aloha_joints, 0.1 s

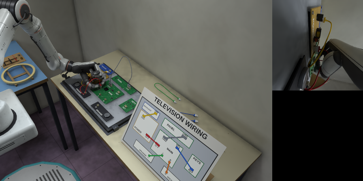R joints -37 57 103 115 -85 -62, 608 82 55, 7 -88 -47, 99 1 13, 0, tips 23 54 154, 26 77 157, 9 64 89, -15 61 79, -31 59 72. Torso joints 585. Base. Camera 105 -854 967, 47 58 -67, 78 -63 0
[-0.643, 0.996, 1.803, 2.001, -1.486, -1.085, 0.00, 0.023, 0.054, 0.154, 0.026, 0.077, 0.157, 0.009, 0.064, 0.089, -0.015, 0.061, 0.079, -0.031, 0.059, 0.072, 0.585, 0.000, 0.000, 0.000]

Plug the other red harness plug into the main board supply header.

[-0.642, 1.000, 1.802, 2.001, -1.485, -1.084, 0.00, 0.026, 0.065, 0.149, 0.028, 0.065, 0.151, 0.009, 0.064, 0.089, -0.015, 0.060, 0.079, -0.030, 0.059, 0.072, 0.585, 0.000, 0.000, 0.000]
